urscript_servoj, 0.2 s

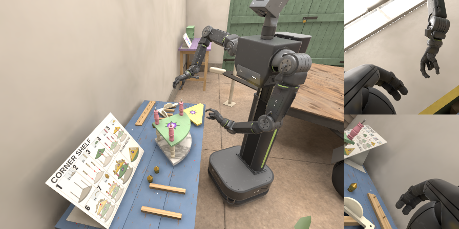R joints -10 102 -43 120 -73 -32 156, 420 -381 177, 48 13 -87, 84 23 50, 43, tips 13 11 105, 20 67 105, 5 67 106, -9 34 55, -18 33 50. L joints 5 6 -83 61 -140 -68 150, 274 -151 38, 69 -69 -21, -15 15 -98, 40, tips 12 -13 104, 20 -65 105, 5 -66 105, -9 -34 56, -18 -33 50. Torso joints 735. Base. Camera 814 753 729, -24 -80 -55, -95 31 -4
servoj([-0.1750, 1.7829, -0.7464, 2.0904, -1.2711, -0.5660, 2.7220]) # right
rq_move(120) # right
set_thumb([0.013, 0.011, 0.105]) # right
set_index([0.020, 0.067, 0.105]) # right
set_middle([0.005, 0.067, 0.106]) # right
set_ring([-0.009, 0.034, 0.055]) # right
set_little([-0.018, 0.033, 0.050]) # right
servoj([0.0872, 0.1051, -1.4471, 1.0607, -2.4424, -1.1816, 2.6207]) # left
rq_move(129) # left
set_thumb([0.012, -0.013, 0.104]) # left
set_index([0.020, -0.065, 0.105]) # left
set_middle([0.005, -0.066, 0.105]) # left
set_ring([-0.009, -0.034, 0.056]) # left
set_little([-0.018, -0.033, 0.050]) # left
set_torso([0.735])
set_base([0.000, 0.000, 0.0000])

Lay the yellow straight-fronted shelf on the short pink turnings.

set_middle([0.005, 0.066, 0.106]) # right
set_little([-0.017, 0.033, 0.050]) # right
servoj([0.0941, 0.0888, -1.4465, 1.0397, -2.4409, -1.1824, 2.6259]) # left
rq_move(128) # left
set_thumb([0.013, -0.013, 0.104]) # left
set_little([-0.017, -0.033, 0.050]) # left
set_base([0.000, 0.000, 0.0001])
